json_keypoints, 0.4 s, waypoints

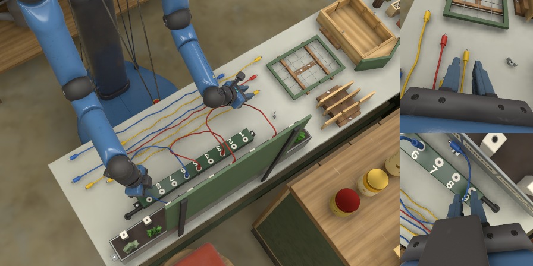R 616 -202 102, 21 23 -95, 78 -62 2, 18. L 485 319 57, 0 76 -64, 100 0 0, 26. Base. Camera 997 -348 1620, -28 25 -93, 56 83 6
{"right": {"points": [590.2, -230.1, 216.3, 600.7, -190.6, 101.9, 630.6, -214.4, 102.8]}, "left": {"points": [484.8, 227.4, 133.9, 507.9, 319.1, 56.6, 462.4, 319.2, 56.6]}, "base": [0.0, 0.0, 0.000]}

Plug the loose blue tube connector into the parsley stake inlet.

{"right": {"points": [596.8, -227.2, 181.7, 630.0, -170.6, 79.4, 655.7, -198.8, 79.3]}, "left": {"points": [484.7, 227.4, 133.9, 507.9, 319.1, 56.6, 462.3, 319.3, 56.6]}, "base": [0.3, 0.1, 0.000]}
